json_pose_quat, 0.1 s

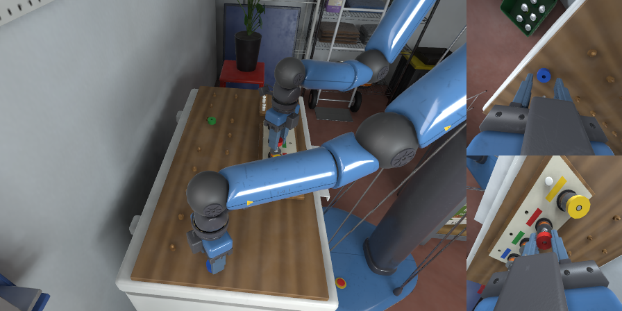R 455 42 118, 0 0 -100, 64 77 0, 29. L 601 401 69, 0 1 -100, 56 -83 0, 45. Base. Camera 541 684 654, 5 -72 -69, -100 -10 2
{"right": {"position": [0.455, 0.042, 0.118], "rotation": [0.001, 0.340, 0.940, 0.001], "gripper": 0.029}, "left": {"position": [0.601, 0.401, 0.069], "rotation": [0.003, -0.955, -0.295, -0.002], "gripper": 0.045}, "base": [0.000, 0.000, 0.000]}

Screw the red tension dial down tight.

{"right": {"position": [0.456, 0.043, 0.118], "rotation": [0.001, 0.548, 0.836, 0.000], "gripper": 0.019}}
